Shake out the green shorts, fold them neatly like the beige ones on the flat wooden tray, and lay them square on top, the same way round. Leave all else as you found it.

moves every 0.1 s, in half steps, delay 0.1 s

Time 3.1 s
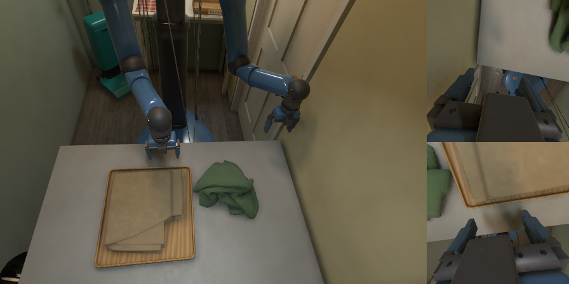C555 R471708374500600500401500488094e436660445 L588699408500600500401500488094e544665470

hold
R500498500500498500500 L498500497500504500500
R500498500500496500500 L493500493500510500500
R500498500500492500500 L488498489500516500500
R498496501500490500500 L485498484500522500500
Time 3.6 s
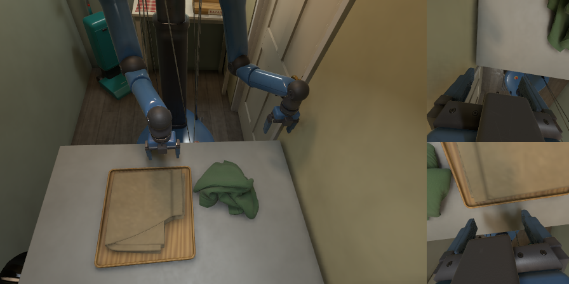C555 R471708374500600500401500486094e436660445 L587699407500600500400500493094e543665470

R497496499500488500500 L483498480500526500500
R497496499500486500500 L479500478500530500496
R500494500500486500500 L476500477500532500500
R500494500500486500497 L476500477500534500500
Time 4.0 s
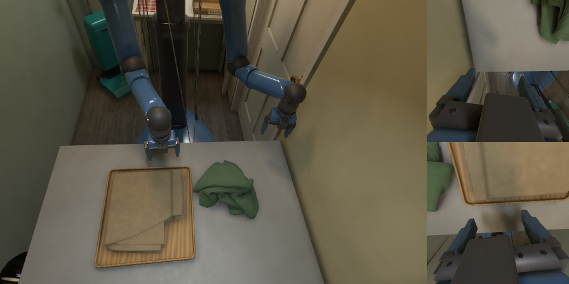C555 R470707374500600500403500476094e436660445 L582699403500600500401500514090e543665468

R497496499500484500500 L476498477500534500500
R497496499500484500496 L476498477500534500500
R498496501500484500500 L476498477498534501500
R498496501500484500497 L476500477498534501497
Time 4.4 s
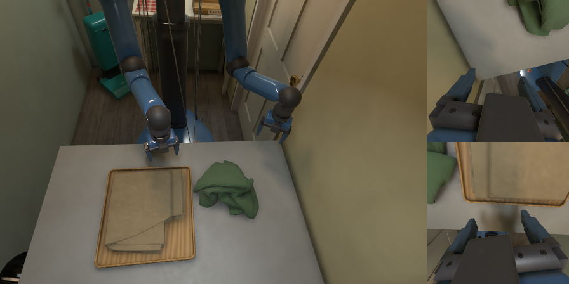C555 R470706374500600500407500464090e436660445 L577699398500600500408500540090e541664465

R498496501500486500500 L477500479500534500500
R499496498500486500500 L477498479500534500495
R499496498500484500500 L475498480500534500500
R497494499500484500500 L474500479500534500500
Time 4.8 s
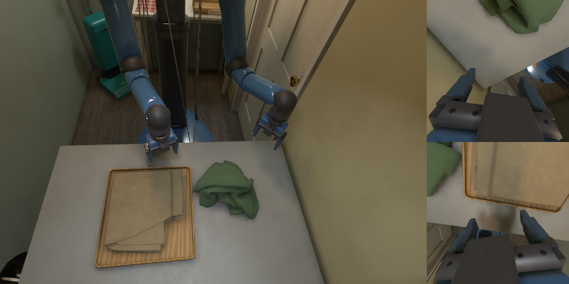C555 R470705374500600500411500454089e436660445 L572699393500600500422500562085e540663462

R498494501500486500500 L474500479500532500500
R498496501500486500497 L475498480500532500500
R498496501500484500500 L476498482500534500500
R497496499500484500500 L475498483500534500497
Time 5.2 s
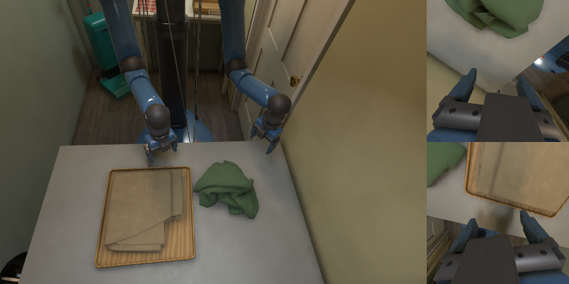C555 R469704374500600500417500444089e436660444 L566699388500600500440500580085e538662460

R497496499500484500500 L475498483498534501500
R498496501500486500500 L474500481498534501500
R500496500500486500500 L474500481500534500500
R499496498500484500500 L475498483500534500497
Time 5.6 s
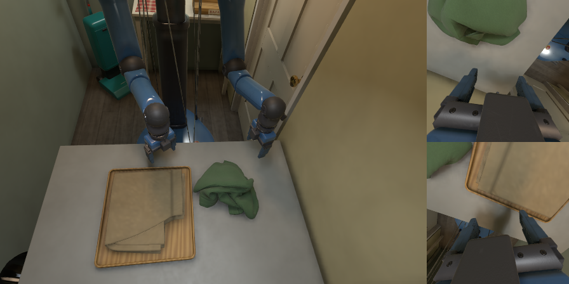C555 R469703374500600500426500433086e435660444 L560699384500600500466500594082e536661457

R497496499500484500500 L474498486500534500500
R498496501500484500497 L474500486500532500500
R498496501500484500500 L473498484500532500500
R497496499500486500500 L474498486500534500500
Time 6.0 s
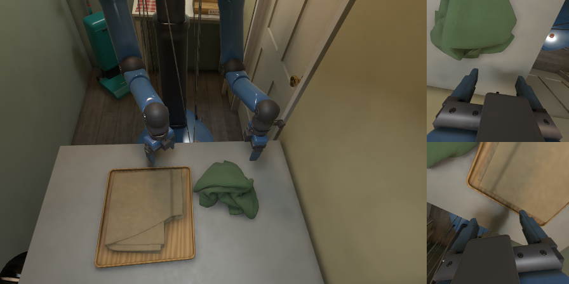C555 R469703373500600500434500425086e435660444 L555699381500600500488500599079e535661455

R497496499500486500500 L474498486500534500500
R500496500500484500500 L473498484500534500497
R500496500500484500500 L473500484498534501500
R497496499500484500500 L472500487498534501495
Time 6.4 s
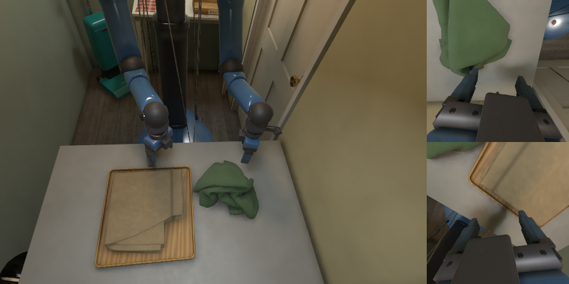C555 R468702373500600500444500417083e435660444 L548698377500600500518500598079e532659452

R497496499500484500500 L474498489500534500500
R498496501500486500497 L472498487500534500500
R498496501500486500500 L472498487500532500500
R497496499500484500500 L472498487500532500500
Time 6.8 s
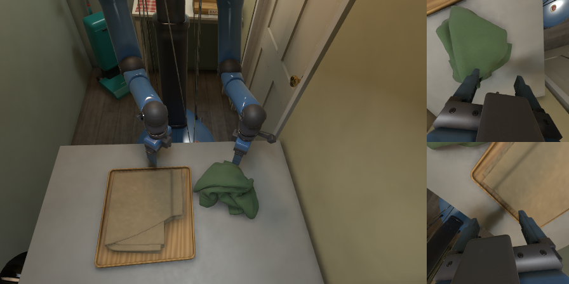C555 R468701373500600500453500412083e435660444 L543698374500600500540500592074e531659451

R497496499500484500500 L472500487500534500500
R497496499500484500500 L472500487500534500497
R498498501500484500500 L471498488500534500500
R500496500500484500500 L471498488500534500496
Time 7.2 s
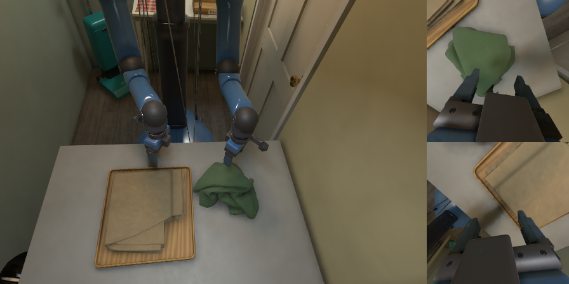C555 R467700373500600500464500407080e435660444 L537698371500600500562500578074e529657449

R499496498500484500500 L471498488500534500500
R497496499500486500497 L472498490500534500497
R497498499500486500500 L472498490498534501500
R498498501500484500496 L472498490498534501500
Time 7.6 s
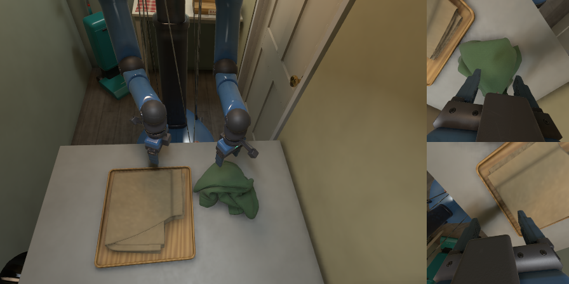C555 R467700373500600500477500403080e435660443 L530698368500600500583500556069e525656446

R498496501500484500500 L472498490500532500500
R497496499500484500500 L472498490500532500500
R497498499500486500500 L474500493500530500500
R497498499500488500500 L477500494500526500497
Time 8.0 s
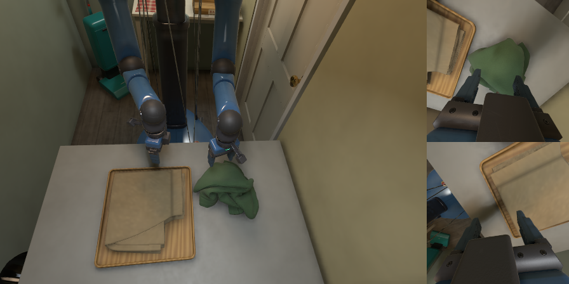C555 R467699373500600500487500401076e435660443 L524698366500600500593500537069e524655445

R498498501500490500500 L481498493500522500500
R500498500500492500500 L485498495500518500500
L492498498500512500500
R500498500500498500500
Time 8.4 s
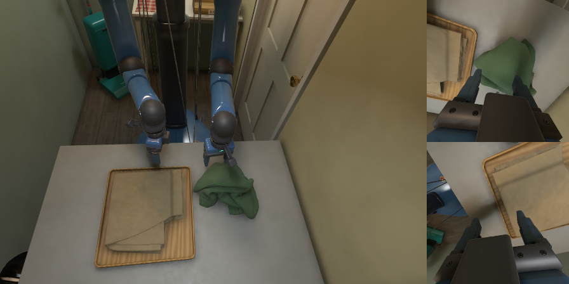C555 R466699373500600500494500400076e435660443 L520698365500600500598500522066e522654443

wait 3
L498500501
hold
L500500500
hold
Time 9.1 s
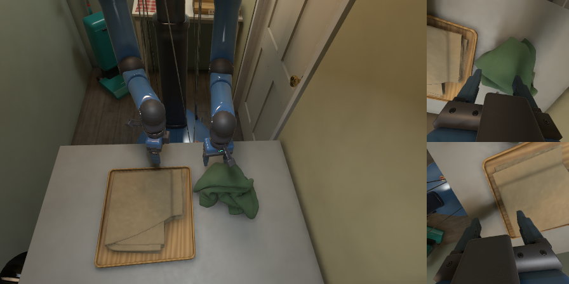C555 R466699372500600500495500400076e435660443 L520698365500600500598500521066e522654443

hold
B502501500
B506504500
B511508500
B516512500
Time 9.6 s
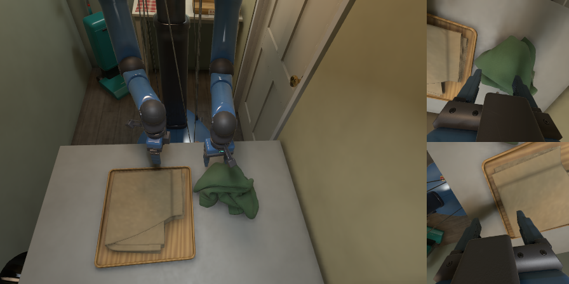C555 R467699371500600500495500400076e436660442 L521697364501600500598500521066e522654442

B521515500
R503502498 B526517500
B529519499
B530520499
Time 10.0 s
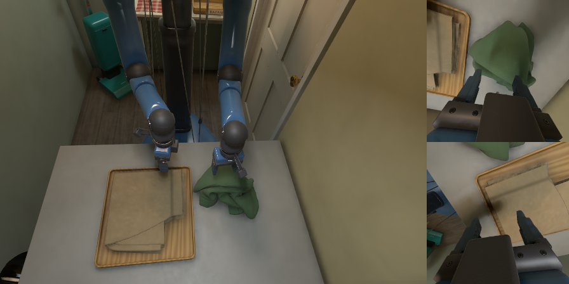C555 R476699362500600500495500400076e443660434 L530698354500600500598500521066e530654434

B530521499
B530521500
B529520500
B526518500
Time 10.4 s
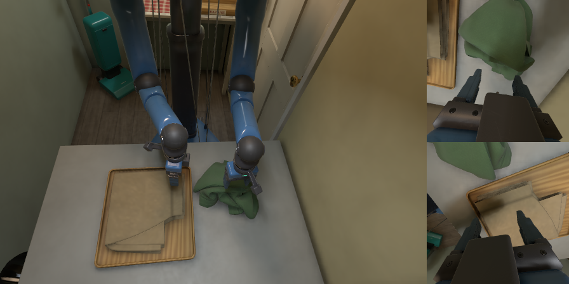C555 R486699350500600500495500400076e453660422 L540698342500600500598500520066e540654422

B523516500
B519513500
B515510500
B509506500
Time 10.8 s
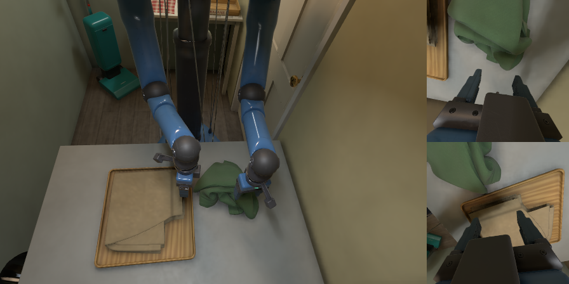C555 R494699341500600500495500400076e462660412 L548698333500600500598500520066e549654412

B504503500
hold
hold
hold
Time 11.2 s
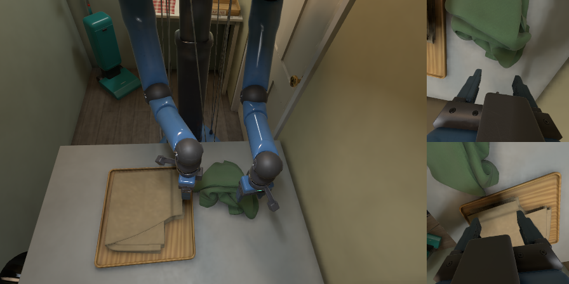C555 R495699339500600500495500400076e464660410 L549698331500600500598500520066e551654410

hold
hold
R514508496499502498495 L492508495500502500497
R527514494500504496489 L483518492500504500500
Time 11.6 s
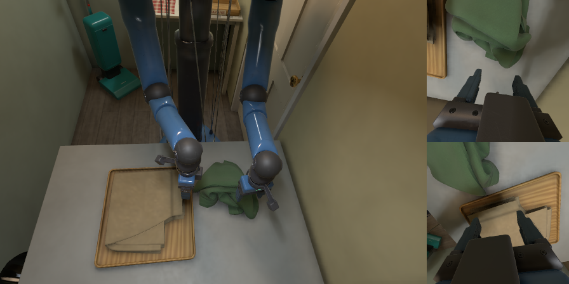C555 R496699339500600500494500400076e464660410 L549698331500600500598500520066e551654410

R535520492500506496500 L477526491500506500500
R540528491500508496487 L476532489500508500500
R540536491500508493500 L476538489498508501487
R534540494499508491500 L482544490498508501500
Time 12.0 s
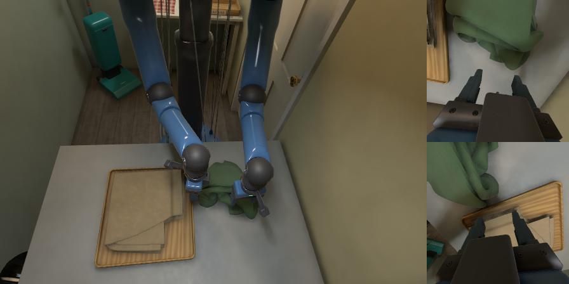C555 R505706337504600500489501401058e467658408 L544706329500600500599500515050e548652408

R528544499 L488548496
R520548501499502498500 L493548500
R516548502 L496550500
R513548501 L497550502
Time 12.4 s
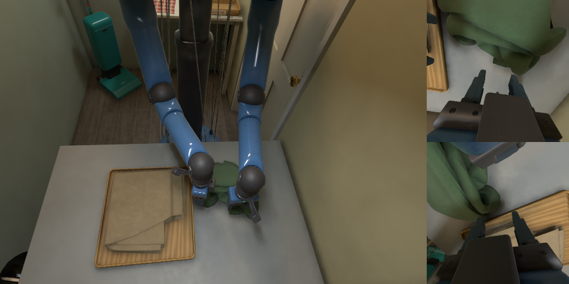C555 R509715337507600500486501401058e468658408 L542715328500600500599500512050e548652408

R508542502 L498542504
R503534501 L499532503
R501518502 L500518500
hold
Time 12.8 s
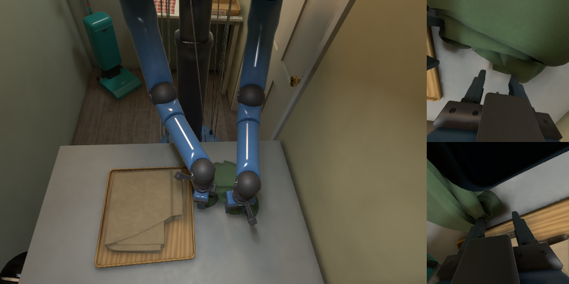C555 R511724337507600500486500401058e469657408 L541724329500600500599500513050e547651407

R500500500
hold
hold
R499504498 L499506503
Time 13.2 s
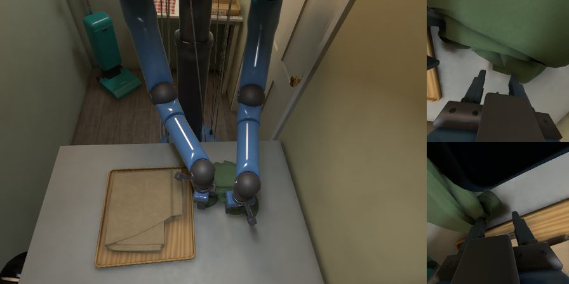C555 R511724337507600499486500401058e469657408 L541724329500600500599500513050e547651407

R498508497 L499512503
R500512496 L498518504
R500516496 L498520504
R498520497 L499522503
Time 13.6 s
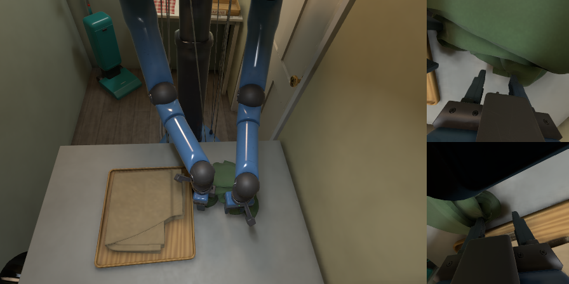C555 R511726336507600499486500401058e470656407 L541727329500600500599500513050e547651407

R498522497 L501522502
R501522497 L500522500
R500522500 L500522500
R500522500 L500520500
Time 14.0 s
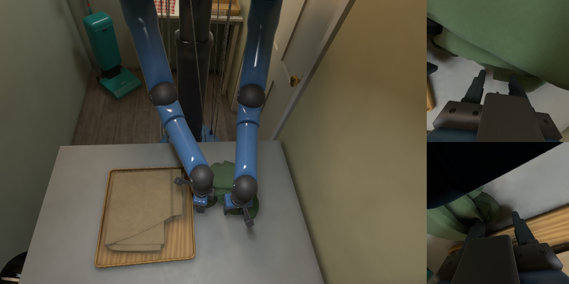C555 R511731336507600499486500401058e470655405 L541732329500600500599500513050e547650406

R500522500 L500520500
R500520500 L499520503
R500518500 L499522503
R501514497
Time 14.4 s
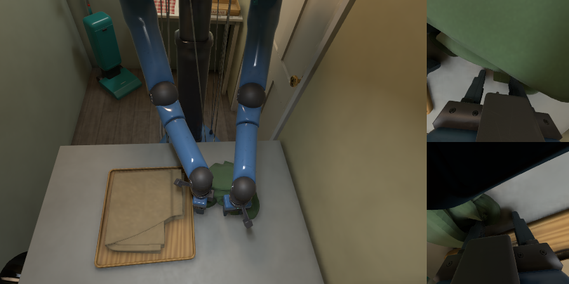C555 R510735336507600499486500401058e471654404 L541734329501600500599499513050e547647403

hold
L502520503
hold
hold
hold
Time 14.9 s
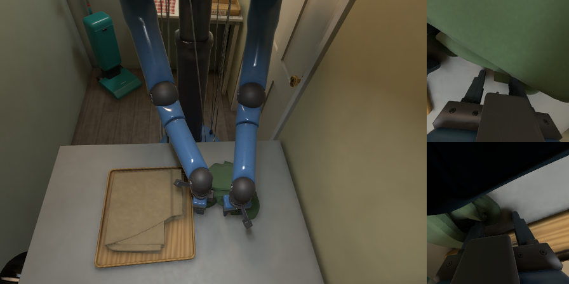C555 R510735336507600500486501401058e471653403 L541734329502600500599498513050e547647403

L501508502
L503498501
R500510500 L505488497
R500510500501500502500 L505480492
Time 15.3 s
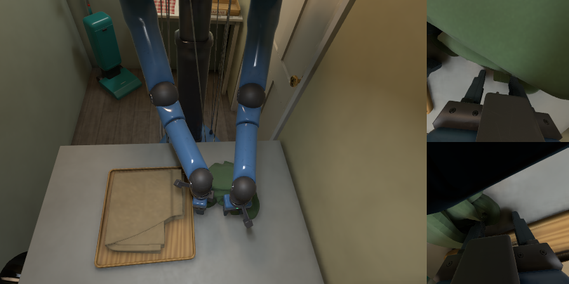C555 R511735336507600500486501401058e471653403 L541733329501600500599499513050e547648404

R500510500506500501500 L505480492
R498510501509502499500 L503484493
R500510500511502498500 L503490493
R500510500509500499500
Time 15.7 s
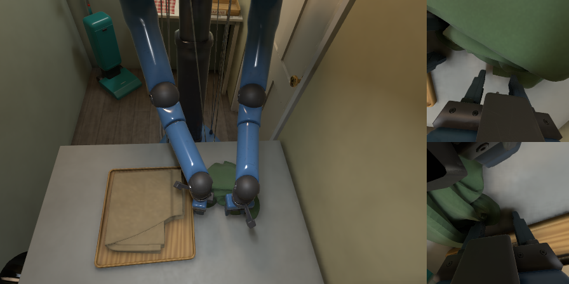C555 R510736336508599507486508401058e472651400 L542729328500600500599500513050e547649405

R500510500 L502498496
hold
L500502496
R500510500502500499500
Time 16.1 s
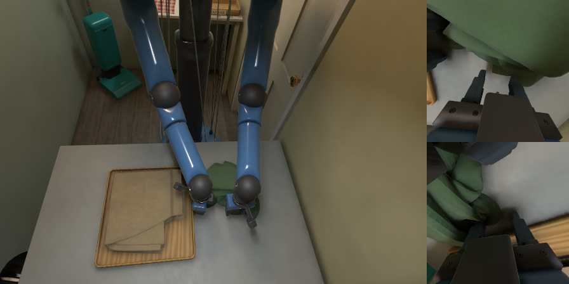C555 R510735336508599509486510401057e473648397 L542728328500600500599500513050e548649404

hold
hold
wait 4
L500504496
hold
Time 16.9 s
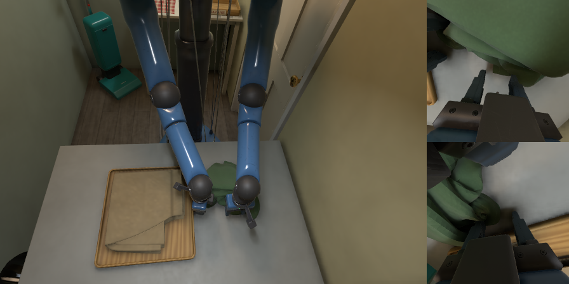C555 R511735336508599509486510402057e473648397 L542728327500600500599500513050e548648404

L501502497
hold
R500510500502498499494
hold
hold
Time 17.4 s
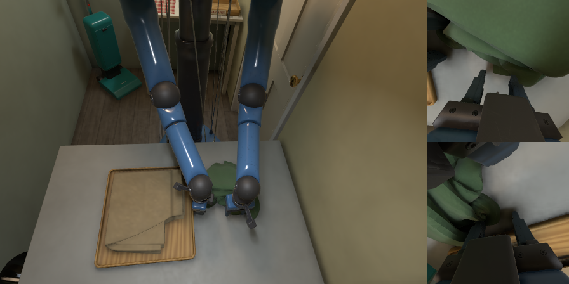C555 R510735336508599509486510402057e473647396 L542729327500600500599500513050e548648404

R499510503502500499500
R500510504502500499495
hold
hold
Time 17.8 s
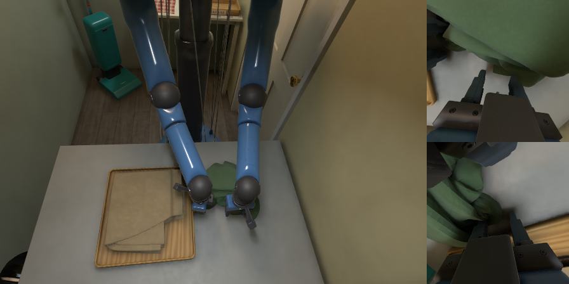C555 R510735335508599509486510402047e473647396 L542729327500600500599500513050e548648404

hold
R500510504502500499493
hold
R499508506
